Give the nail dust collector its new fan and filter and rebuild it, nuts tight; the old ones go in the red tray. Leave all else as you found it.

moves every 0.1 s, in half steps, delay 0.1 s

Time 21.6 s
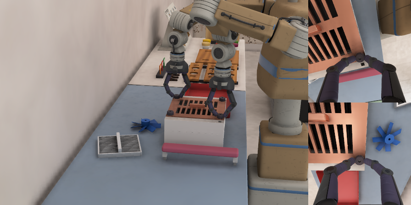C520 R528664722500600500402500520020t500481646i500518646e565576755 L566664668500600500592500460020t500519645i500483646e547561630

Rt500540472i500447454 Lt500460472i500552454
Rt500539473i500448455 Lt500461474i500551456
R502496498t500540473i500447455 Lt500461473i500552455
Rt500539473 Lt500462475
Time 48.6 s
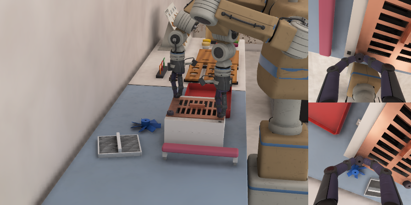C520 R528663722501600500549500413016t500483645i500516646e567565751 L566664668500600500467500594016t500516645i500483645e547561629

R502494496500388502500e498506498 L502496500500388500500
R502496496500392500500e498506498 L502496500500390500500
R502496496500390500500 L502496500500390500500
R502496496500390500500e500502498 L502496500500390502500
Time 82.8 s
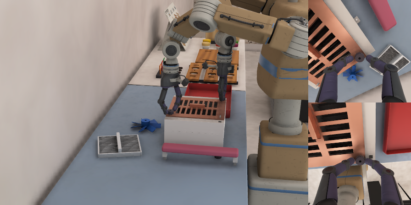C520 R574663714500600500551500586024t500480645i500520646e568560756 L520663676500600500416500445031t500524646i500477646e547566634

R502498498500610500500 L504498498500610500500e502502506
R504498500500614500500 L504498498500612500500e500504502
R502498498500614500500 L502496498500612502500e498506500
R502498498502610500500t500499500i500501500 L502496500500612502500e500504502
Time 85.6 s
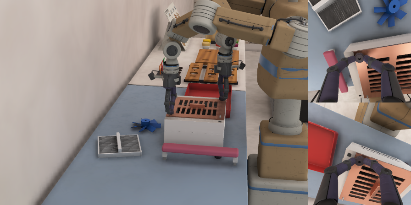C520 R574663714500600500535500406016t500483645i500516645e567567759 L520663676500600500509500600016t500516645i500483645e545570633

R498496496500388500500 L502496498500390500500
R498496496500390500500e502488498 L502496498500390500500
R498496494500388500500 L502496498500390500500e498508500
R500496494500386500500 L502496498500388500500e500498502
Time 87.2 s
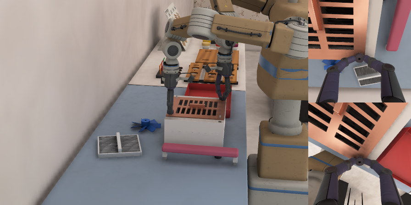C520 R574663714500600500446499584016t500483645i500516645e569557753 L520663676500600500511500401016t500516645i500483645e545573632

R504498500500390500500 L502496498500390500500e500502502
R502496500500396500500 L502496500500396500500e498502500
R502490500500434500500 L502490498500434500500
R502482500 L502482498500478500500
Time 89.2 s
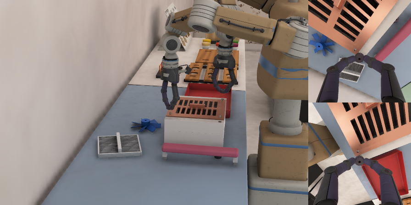C520 R575657719500600500433500574018t500482645i500517646e573551760 L519656669500600500529500404016t500516645i500483645e545564626

R507496526502604500500t500522490i500469484 L497496470500600500500
R507496526502602500500t500524488i500466481 L497498470500600500500
R507498526500604500500t500526487i500463479 L498500468500604500500
R507500524500604500500i500464479e507504528 L498502468500602500500e495500480
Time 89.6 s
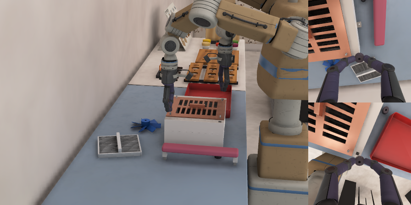C520 R576656725500600500505500600017t500483645i500516646e574552767 L517657663500600500455500411016t500516645i500483645e546559621

R507502524502602500500t500525488e507502522 L497504470500600500500e489514475
R507502524502602500500t500524488i500465480e505506524 L497510472500600500500e491520478
R507506524500604500500e505510524 L499516476500602500500e493518484
R507510522500606502500 L499524482500598502500e492524492
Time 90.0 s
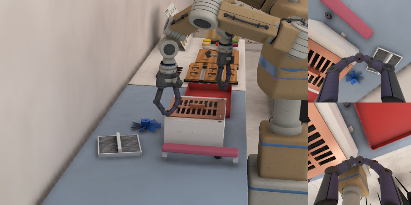C520 R577657730500600500573500568016t500483645i500516646e575553772 L517659657500600500406501466016t500516645i500483645e544562616

R509516520502604500500 L501536486500586502500e492530498
R507524514502598500500 L502550492500550500500e490546502
R506534510500586500500 L502564496500518500500
R504550506500552500500 L502570498
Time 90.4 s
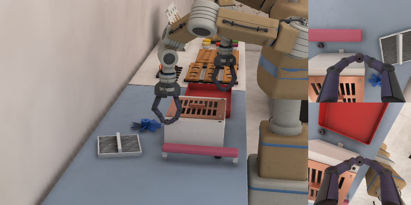C520 R578662734500600500600500499016t500483645i500516646e574558775 L516669654501600500401501516016t500516645i500483645e542571615

R502564502500520500500 L502572500e495566512
R502572498e482582503 L502572500e497570512
R502574498e488588507 L502570498e501558516
R502572500e494584508 L504554500500500502500e503544516
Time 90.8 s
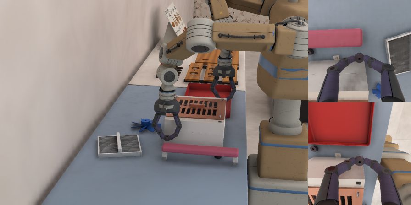C520 R578677735501600500599499483016t500483645i500516646e570575775 L516685654501600500401501517016t500516645i500483645e541584618

R502568500e502582510 L504538500e503534512
R504556500e506570508 L502528498
R502542500e504542506 L502518498
R502528498t500521490i500469484e504530500 L502506500
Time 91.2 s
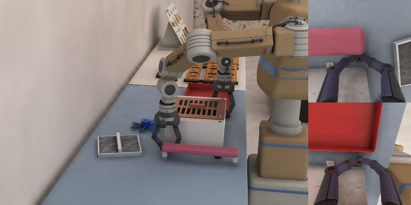C520 R578692735501600500599499483016t500483645i500516646e570589776 L516694654500600500401500517016t500516645i500483645e542590619

R502518498500500502500t500514494i500479491e504522504 Lt500477489i500534481
Rt500505499i500492498e504512508 Lt500492497i500513496
Rt500499500i500501500 Lt500501500i500499500
Rt500497500i500503500 Lt500503500i500497500
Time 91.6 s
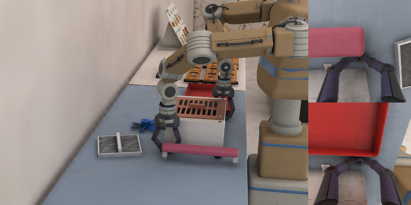C520 R578695735500600500599500483018t500482646i500517646e571592777 L516695654500600500401500517018t500517645i500483646e542590620

Rt500495500i500504500 Lt500504500i500496500
Rt500494500i500506500
Rt500495500 Li500498500
R502498498 Lt500502500i500498500
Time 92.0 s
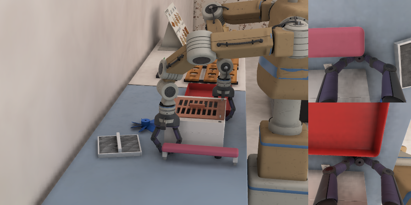C520 R578695735500600500599500483029t500477646i500522646e571592777 L516695654500600500401500517026t500521645i500479646e542590620

Ri500501500 Lt500503500i500498500
Lt500503501
Li500498501
hold
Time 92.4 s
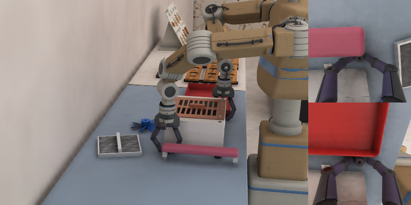C520 R578695735500600500599500483033t500475646i500524646e571592776 L516695654500600500401500517033t500525646i500476647e542590620

Ri500501501
R502496500 L504496498
R502488500 L504488498
R502476500 L502476498
R502458498 L502458498
R502442498 L502444500t500495500i500506500
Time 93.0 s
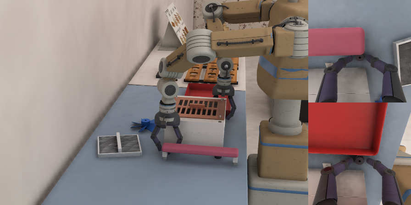C520 R578692735500600500599500483034t500475646i500525647e570588777 L516691654500600500401500517033t500525646i500475647e542586618

R502434500 L502434500t500488496i500517494
R502434500 L502434500t500496500i500505500
R502432500 L502434498t500486495i500520492
R502432500 L504434498t500503502i500495503
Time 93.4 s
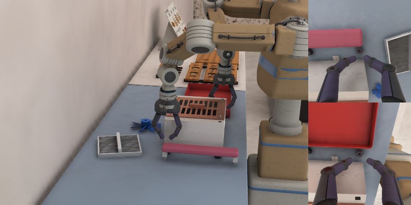C520 R578678735500600500599500483034t500475646i500525647e571577778 L516678654500600500401500517015t500517645i500485645e541577615

R502432500 L504432500i500495502
R500434502e516440509 L506434502500496498500
R487434517 L517434519500476498500
R474442535 L532442538500450500500e507472522
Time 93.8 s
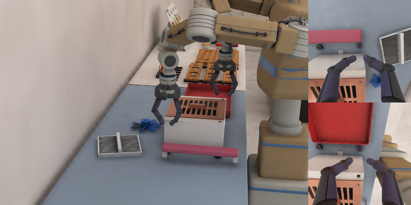C520 R577663736500600500599500483034t500475646i500525647e575564782 L517663655500600500401500513020t500519646i500483646e543568613

R459460558 L547460560500428500500
R448478574 L559480573500412500500i500499500e505500554
R444490579 L564494579500406498500e509502567
R444494575 L562496577500406498500e513500569
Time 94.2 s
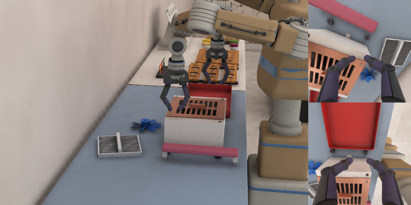C520 R567656749500600500599500483034t500475646i500525647e585561794 L527656669499600500410499457021t500519646i500481647e544566623

R449496570 L564498577500404498500e518498573
R457496560 L564498575500406500500e521504571
R470496543 L559498569500416500500e521512565
R483496523 L549500558502432500500e523506557
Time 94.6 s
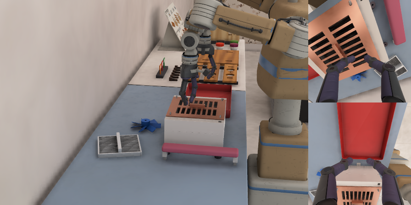C520 R557656764501600499599499483034t500475646i500525647e589562799 L540656686500600499458499409022t500519646i500481647e548566639

R492496508 L534502540502460500500e520498541
R498496500 L523502523502484500500e513502527
L512498509502496500500
hold
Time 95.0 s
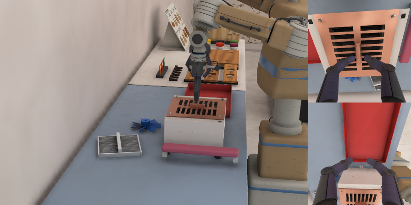C520 R555656766500600500599500483034t500475646i500525647e589561799 L547657695500600500482500402022t500519646i500481647e551566645

hold
hold
L502498498
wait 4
R502496496 L500498496
R500496496
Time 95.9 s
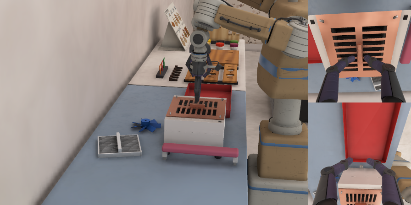C520 R555656766500600500599500483034t500475646i500525647e589562800 L547657695500600500482500402022t500519646i500481647e551566645

R500496496
hold
hold
L504504498
L504512498
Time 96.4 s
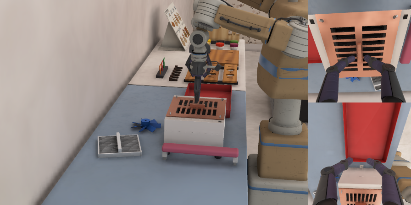C520 R554656766500600500599500483034t500475646i500525647e589561799 L547657695500600500482500402022t500519646i500481647e551567645

L502520498
L502524498
L502520498
L502512496
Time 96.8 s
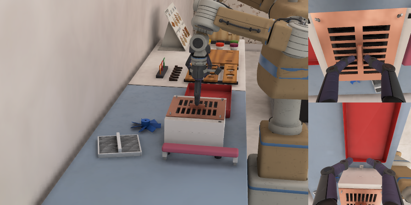C520 R554656766500600500599500483034t500475646i500525647e589561799 L547662695500600500482500402022t500519646i500481647e551570646

L502506496
L502504498t500495500i500505500
hold
L502500496t500495500i500505500
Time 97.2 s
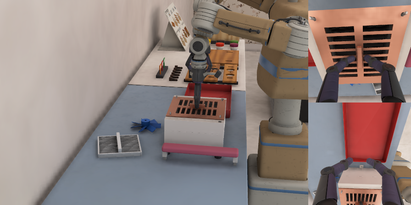C520 R555656766500600500599500483034t500475646i500525647e589561799 L547664695500600500482500402018t500517646i500483647e551571646

Lt500495500i500505500
Lt500495500i500505500
Lt500499500i500505500
Lt500495498i500508497
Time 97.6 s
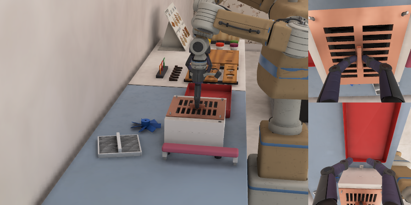C520 R555656766500600500599500483034t500475646i500525647e589561799 L547664695500600500482500402009t500513647i500487647e551571646

L502498498t500485492i500522488
Lt500475486i500533479
Lt500474485i500535477
Lt500474485i500535477
hold
Lt500475486
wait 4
L502494498
hold
hold
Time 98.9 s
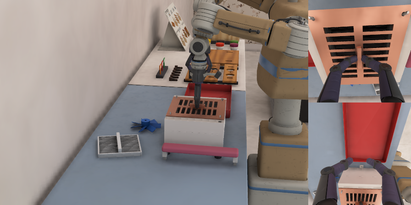C520 R554656766500600500599500483034t500475646i500525647e589561799 L547664695500600500482500402005t500511645i500489646e551571646

hold
L502486498
R502496496t500504500i500494499 L502474498
R501498484500498500500 L502460498
R499498470500494500500 L504448490
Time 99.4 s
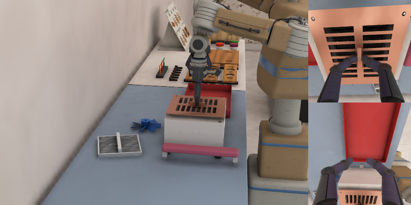C520 R554656765500600500599500484028t500478646i500522647e588561799 L547660695500600500482500402005t500511645i500489646e551569645

R497498444500476500500t500503499i500494498 L504452460
R494498420500456500500t500513496i500481493 L504466426e479472437
R491500401500440500500t500504499i500494498 L505480404e480466421
R489500395500430500500t500511496i500484494 L507494396e482474415
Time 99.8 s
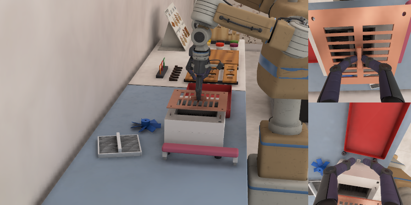C520 R553656749500600500599500514006t500487643i500509642e579561788 L547653682499600501482500402005t500511645i500489646e547562632

R491500393500424500500t500494503i500510504 L509498394e484488411
R491500393500424500500 L507500392e489496407
R489502395498426502500 L507500394e495498406
R489502393498424502500 L507500394e501500402
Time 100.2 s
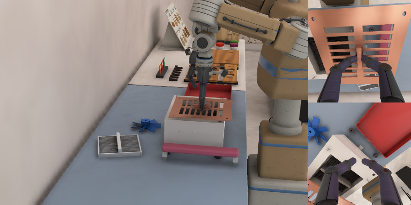C520 R550657726500600500575499566018t500482646i500517646e571560768 L549654659499600501482501402005t500511645i500489646e545560610

R491500395500426500500 L507498396e509502404
R491502395500426500500 L505498396e517502401
R491506405498436502500 L507500398e525506403
R492512420498450502500 L507502398e533510401
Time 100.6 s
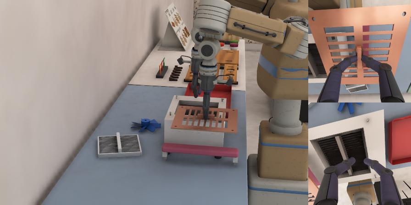C520 R548658703500600501531499595021t500481646i500518646e568560745 L550655635500600501482501402005t500511645i500489646e549560588

R497514446498470500500 L507506402e539518404
R500512468 L507514402e547524406
R501506488498498502500 L507530406e548540414
L506544414e548552424
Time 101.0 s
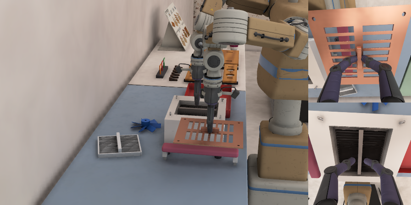C520 R547661694500600500517500598021t500481646i500518646e569563737 L551659613500600501482501402005t500511645i500489646e559566566

L506558422
L505568430
L505580448
Re500500496 L504586468e511562487
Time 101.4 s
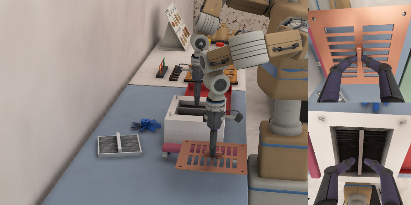C520 R547661694500600500517500598021t500481646i500518646e568563737 L552675598500600501482501402005t500511645i500489646e567578555

L503582484
L502566496
L502542502
L502522502
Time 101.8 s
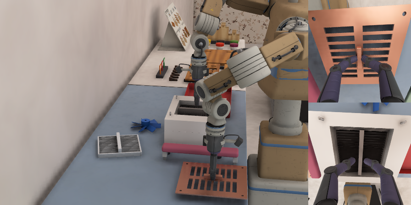C520 R547661694500600500517500598021t500481646i500518646e568563737 L552691596500600500482500402005t500511645i500489646e567588556

L502512502
L502508504t500481490i500528484
L502504502t500493497i500510496
L502498502t500501500i500499500
